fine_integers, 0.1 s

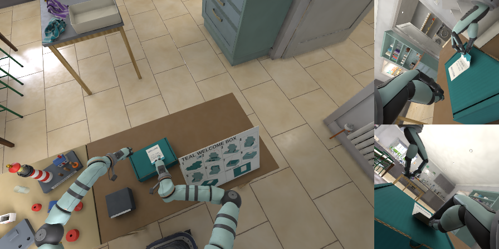R 599 -157 882, 60 6 -80, 80 -9 60, 0, tips 11 33 105, 15 39 104, 4 43 103. L 674 -28 916, 23 -15 -96, -44 87 -24, 0, tips 13 -37 104, 18 -45 105, 3 -42 106. Base. Camera 263 -248 1878, 44 -11 -89, -32 -95 -4
59919,-15741,88221,19455,18104,7105,0,1107,3260,10453,1474,3947,10438,372,4312,10344,67359,-2771,91610,-7089,28494,-2977,0,1258,-3719,10445,1803,-4549,10532,330,-4194,10551,0,0,0

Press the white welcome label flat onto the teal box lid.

59999,-15702,88134,19468,18120,7097,0,1677,4873,9847,1646,2968,10044,388,3995,10186,67654,-6153,90845,-7077,28501,-2985,0,1351,-4102,10300,1772,-4336,10424,350,-4044,10463,21,12,2
